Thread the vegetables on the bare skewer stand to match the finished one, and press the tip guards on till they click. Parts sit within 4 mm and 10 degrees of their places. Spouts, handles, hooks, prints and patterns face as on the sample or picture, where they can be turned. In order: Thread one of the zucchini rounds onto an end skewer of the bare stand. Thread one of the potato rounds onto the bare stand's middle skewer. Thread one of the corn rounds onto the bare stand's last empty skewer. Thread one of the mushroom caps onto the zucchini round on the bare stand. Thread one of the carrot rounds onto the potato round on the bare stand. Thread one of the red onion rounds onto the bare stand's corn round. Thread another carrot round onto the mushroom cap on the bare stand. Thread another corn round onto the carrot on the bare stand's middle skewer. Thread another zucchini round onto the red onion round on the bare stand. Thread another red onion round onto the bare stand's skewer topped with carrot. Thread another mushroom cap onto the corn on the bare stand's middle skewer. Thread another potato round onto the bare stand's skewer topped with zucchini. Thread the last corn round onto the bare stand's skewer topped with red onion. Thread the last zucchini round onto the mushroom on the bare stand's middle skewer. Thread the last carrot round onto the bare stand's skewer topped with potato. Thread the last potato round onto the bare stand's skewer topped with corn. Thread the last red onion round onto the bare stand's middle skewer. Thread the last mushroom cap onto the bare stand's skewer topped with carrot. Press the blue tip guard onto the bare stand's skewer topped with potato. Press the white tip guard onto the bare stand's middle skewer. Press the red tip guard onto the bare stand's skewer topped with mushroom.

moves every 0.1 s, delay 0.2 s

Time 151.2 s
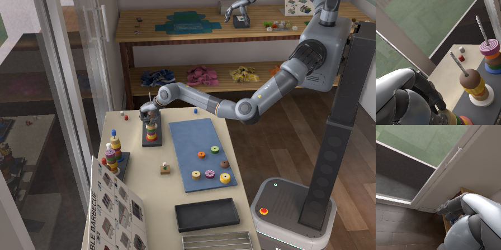C537 R564684728499600499412499547096t517487622i529606623m506607625r482607621e672651734 L454754595498600501593502463003t518461622i525440624m506442623r487460565e555707543

L499501497t499507502m500497502
L499480497t499512502i501493501m500492502r500500501
L500458497t499518501i501486501m500485501e494485489
L502448498t499518500i502484500m500483500r500500501
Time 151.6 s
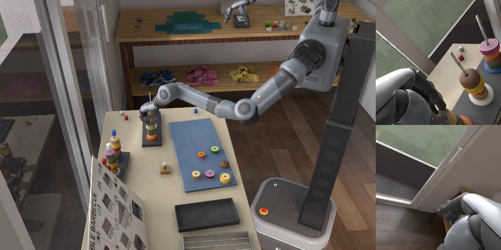C537 R564685728499600499412500547096t517487622i529606623m506607625r482607621e672651734 L454754595500600501593501463007t518463623i525439624m506440624r487460565e555707543

L505453496i501488500r500500501
L511473485500498500500
L518493471500496499500t500503500
L525508461500494499500
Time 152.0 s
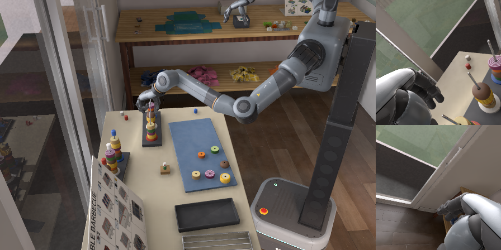C537 R563685727499600499412500547096t517487622i529606623m506607625r482607621e672651734 L454735593500600500593501463043t517482624i526423625m506423625r487460566e553702538

L530514457500493499500
L535515458500493500500
L538512461500493500500
L540511463500492499500
